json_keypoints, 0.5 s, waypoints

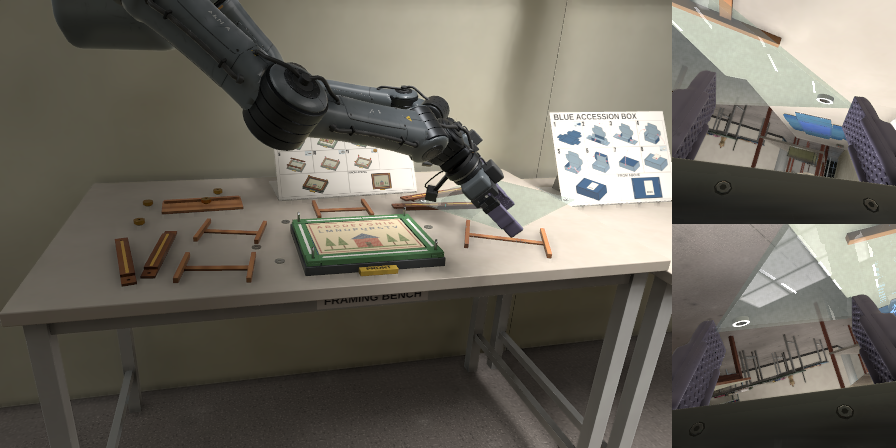R 715 -107 131, 72 -2 -69, 15 98 14, 94. L 756 173 132, 70 -19 -69, 13 98 -13, 94. Base. Camera 347 -1058 485, 3 93 -37, 100 -2 3
{"right": {"points": [628.3, -104.5, 213.8, 706.6, -162.4, 123.4, 724.0, -50.9, 138.9]}, "left": {"points": [672.5, 195.5, 214.5, 763.9, 228.7, 123.9, 748.7, 116.8, 139.3]}, "base": [0.0, 0.0, 0.000]}

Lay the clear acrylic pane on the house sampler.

{"right": {"points": [554.0, -89.2, 208.3, 625.9, -154.4, 117.5, 654.8, -45.3, 133.7]}, "left": {"points": [630.9, 195.9, 207.8, 725.9, 216.4, 117.2, 696.9, 107.4, 133.9]}, "base": [0.1, -0.1, 0.000]}
